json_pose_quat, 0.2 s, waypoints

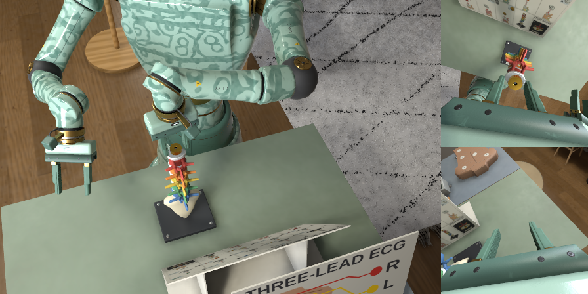R 595 -171 221, 64 10 -76, 15 -99 0, 61. L 488 67 315, 1 2 -100, 58 -82 -1, 41. Base. Camera 1144 300 1218, -59 -11 -80, -19 98 0
{"right": {"position": [0.595, -0.171, 0.221], "rotation": [0.027, -0.936, -0.070, -0.343], "gripper": 0.061}, "left": {"position": [0.488, 0.067, 0.315], "rotation": [0.009, -0.953, -0.303, -0.007], "gripper": 0.041}, "base": [0.000, 0.000, 0.000]}

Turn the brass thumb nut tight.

{"right": {"position": [0.594, -0.171, 0.222]}, "left": {"position": [0.489, 0.066, 0.314], "rotation": [0.005, -0.847, -0.532, -0.008]}}
